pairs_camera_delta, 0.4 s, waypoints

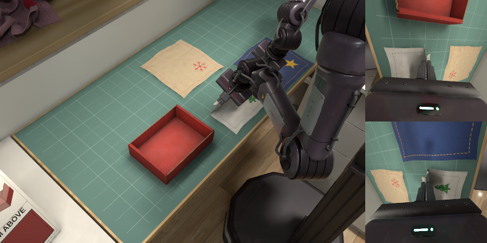R 267 -184 1283, -31 37 88, 67 74 -8, 2. L 134 -74 1193, -31 36 88, -66 -74 7, 2. Base. Camera 979, 3 -61 -79

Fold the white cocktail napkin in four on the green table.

R: position x=+15 y=+21 z=+3 rotation rx=+5.6 ry=-4.7 rz=+3.9 grip=-2 | L: position x=+15 y=+17 z=+6 rotation rx=+5.3 ry=-4.7 rz=+3.8 grip=-2 | base forward=+0 left=+1 turn_left=+0.0
